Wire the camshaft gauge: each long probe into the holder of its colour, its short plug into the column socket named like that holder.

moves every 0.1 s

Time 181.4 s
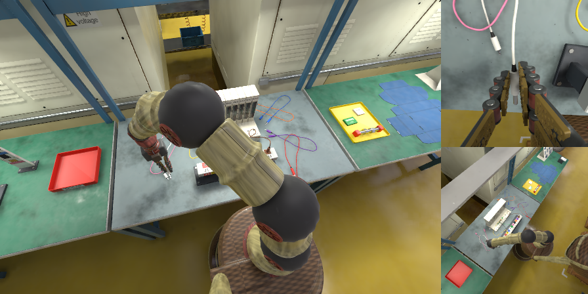C558 R440696340511599491591493540012e493556300

R500433499
R499432498500500499500
R499433495
R500433492501500500500
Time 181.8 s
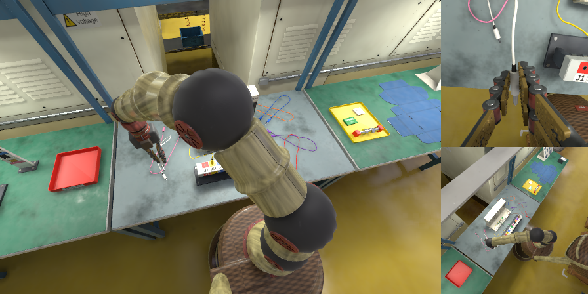C558 R439667339511599491592494539012e502544292

R500434490
R501434488
R500434488500500500500
R500434488500500501500
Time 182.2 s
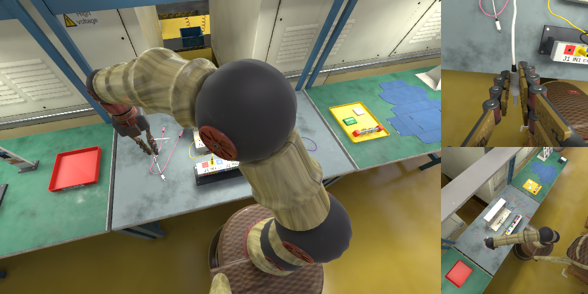C558 R439644336510599493592494539012e511536284

R500434488501499501500
R501434487501499501500
R500434487501499501500
R500436488501500501500
